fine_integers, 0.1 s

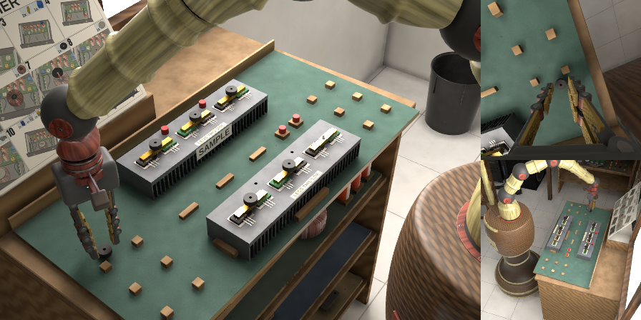R 655 -271 56, 0 0 -100, 97 24 0, 31. Base. Camera 616 502 890, -20 -72 -67, -96 28 -2
65478,-27124,5649,-19400,-24689,17,3091,0,0,0

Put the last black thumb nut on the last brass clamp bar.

65470,-27119,5286,-19429,-24711,13,3089,-1,-3,0
